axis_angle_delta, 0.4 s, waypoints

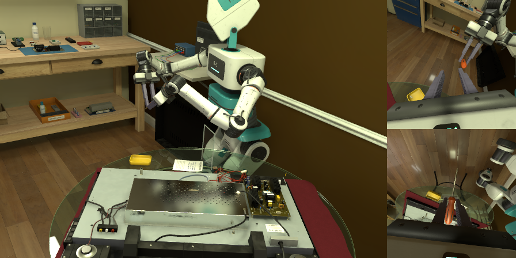R 476 -53 204, -3 53 -85, -100 -9 -2, 26. L 499 91 267, 17 -77 -61, -78 -49 40, 45. Base. Camera 923 1664 888, -34 -84 -42, -94 35 6

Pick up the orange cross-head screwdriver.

right position: 0.5 -1.5 1.4; rotation: 0.51 0.20 -0.84 5.6; gripper: 0.0
left position: -1.5 -6.6 0.6; rotation: -0.18 -0.04 -0.98 11.3
